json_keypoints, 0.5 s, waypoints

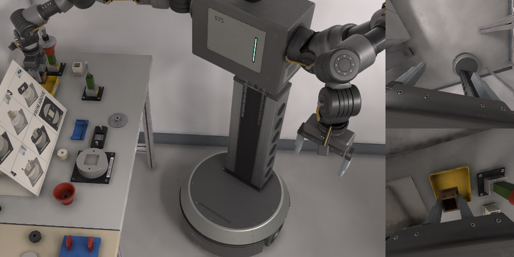R 417 -746 87, 0 0 -100, -84 -55 0, 35. L 415 445 464, 0 0 -100, 0 -100 0, 110. Camera 1184 621 1413, -52 -39 -76, -60 80 0
{"right": {"points": [417.4, -746.0, 207.0, 440.2, -731.2, 86.9, 394.1, -761.3, 87.1]}, "left": {"points": [415.4, 444.6, 584.0, 415.4, 379.6, 464.0, 415.4, 509.6, 464.0]}}

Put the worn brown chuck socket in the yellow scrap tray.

{"right": {"points": [417.1, -749.1, 164.4, 435.9, -736.8, 44.4, 397.7, -761.8, 44.5]}, "left": {"points": [415.5, 445.0, 583.9, 415.5, 380.0, 463.9, 415.5, 510.0, 463.9]}}
